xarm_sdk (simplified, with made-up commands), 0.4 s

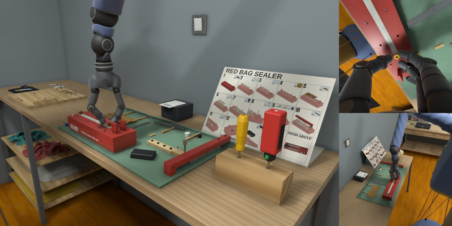R 574 -60 105, 0 0 -100, 94 -34 0, 14, tips 0 -19 177, 15 18 179, -15 18 178. Camera 261 -917 406, 54 79 -30, 82 -57 0
arm.set_servo_cartesian([573.8, -60.4, 105.1, -179.8, 0.1, 70.1])
arm.set_gripper_position(79)
arm.move_thumb(0.0, -19.1, 176.5)
arm.move_index(15.2, 17.6, 178.6)
arm.move_middle(-15.2, 17.5, 178.3)

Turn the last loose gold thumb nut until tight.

arm.set_servo_cartesian([575.0, -60.8, 96.7, -179.7, 0.0, 70.1])
arm.set_gripper_position(13)
arm.move_thumb(0.0, -14.7, 176.5)
arm.move_index(15.2, 9.7, 178.2)
arm.move_middle(-15.2, 10.0, 177.9)
